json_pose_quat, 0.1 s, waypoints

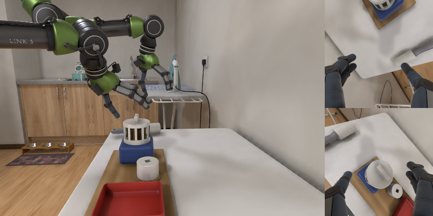R 520 -27 913, 65 12 -75, 57 -73 37, 123, tips 0 -71 146, 12 70 146, -12 70 146. L 647 102 957, 26 -16 -95, -59 76 -29, 101, tips 0 60 146, 12 -59 147, -12 -59 147. Base. Camera 428 -627 1028, 31 93 -19, 95 -32 0
{"right": {"position": [0.520, -0.027, 0.913], "rotation": [0.072, 0.863, 0.358, 0.348], "gripper": 0.123, "thumb": [0.000, -0.071, 0.146], "index": [0.012, 0.070, 0.146], "middle": [-0.012, 0.070, 0.146]}, "left": {"position": [0.647, 0.102, 0.957], "rotation": [0.097, -0.327, 0.932, -0.120], "gripper": 0.101, "thumb": [0.000, 0.060, 0.146], "index": [0.012, -0.059, 0.147], "middle": [-0.012, -0.059, 0.147]}, "base": [0.000, 0.000, 0.000]}

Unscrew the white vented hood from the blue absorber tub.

{"right": {"position": [0.486, -0.037, 0.893], "rotation": [0.081, 0.863, 0.203, 0.455]}, "left": {"position": [0.609, 0.052, 0.947], "rotation": [0.062, -0.166, 0.980, -0.094], "gripper": 0.102}}
